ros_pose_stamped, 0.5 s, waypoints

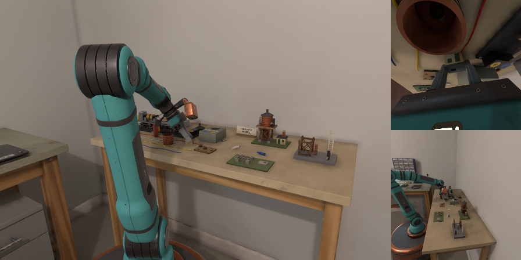R 422 155 28, 38 -40 -84, 73 69 0, 41. Camera -340 -675 396, 67 69 -28, 71 -70 -3
pose: {position: {x: 0.4220, y: 0.1548, z: 0.0284}, orientation: {x: 0.379, y: 0.880, z: -0.114, w: 0.262}}
gripper: {position: 0.0410}

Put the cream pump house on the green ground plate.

pose: {position: {x: 0.4222, y: 0.1336, z: 0.0484}, orientation: {x: 0.379, y: 0.880, z: -0.111, w: 0.264}}
gripper: {position: 0.0313}
